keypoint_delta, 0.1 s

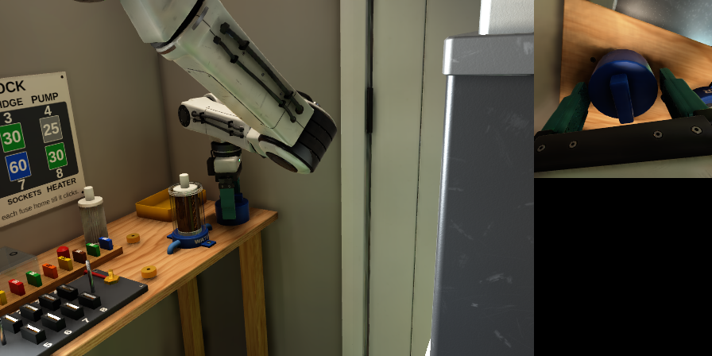R -101 371 1006, 0 100 0, -5 0 -100, 89. Base. Camera 405, -2 29 96, 100 5 0

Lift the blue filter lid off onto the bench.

R500500500500500504500500495 B500500500
